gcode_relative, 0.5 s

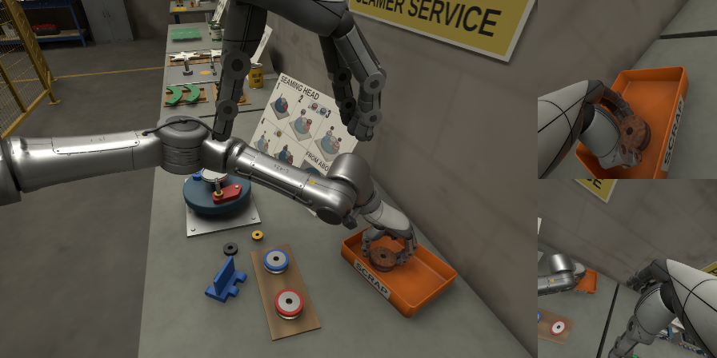R 602 116 1332, 0 0 -100, 100 0 0, 104, tips 9 -10 133, 25 112 135, 7 113 135, -11 113 131. L 856 291 891, 0 0 -100, -97 24 0, 54, tips 13 -14 134, 27 -84 136, 7 -85 136, -11 -46 60. Camera 566 -138 1457, 5 80 -60, 100 -8 -2

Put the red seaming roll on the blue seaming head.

T2 G91 G1 X-1.3 Y-0.3 Z34.8 A0.0 B0.0 C0.0 S69.0
T2 M100 (thumb) -1.2 7.0 0.2
T2 M100 (index) -0.9 -9.5 0.1
T2 M100 (middle) 0.0 -9.4 0.1
T2 M100 (ring) 0.0 2.4 8.2
